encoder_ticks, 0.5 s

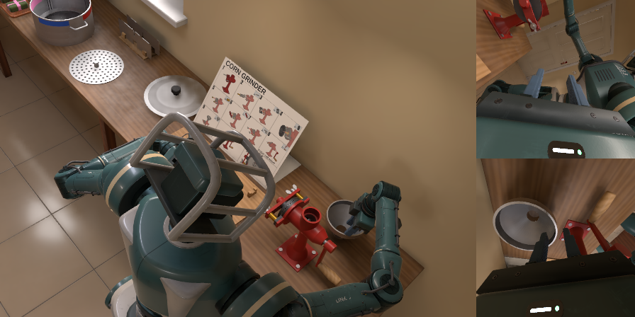R joints 77 25 -79 63 90 -88 96, 563 -142 928, -10 19 -98, -86 -50 0, 30. L joints -27 48 18 110 140 -86 -32, 278 250 993, 1 -100 0, -52 -1 86, 46. Torso joints 424. Base. Camera -306 -402 2154, 49 42 -76, 74 -67 10
2928,2335,1145,2762,3068,1049,3141,30,1744,2590,2249,3301,3641,1075,1689,46,424,0,0,2048

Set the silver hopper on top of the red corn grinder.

2895,2334,1140,2763,3050,1080,3137,30,1744,2589,2249,3302,3641,1075,1689,46,424,0,0,2048
